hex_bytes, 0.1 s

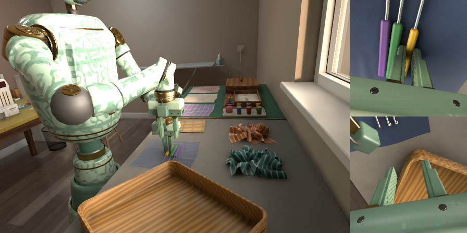R -46 304 705, -1 100 0, 96 0 -28, 39. L -64 436 854, 0 100 1, -96 0 27, 10. Base. Camera 454, -3 33 95, 100 8 0

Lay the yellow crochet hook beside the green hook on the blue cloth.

800800800800800800A53800800800800800800EE0800800800
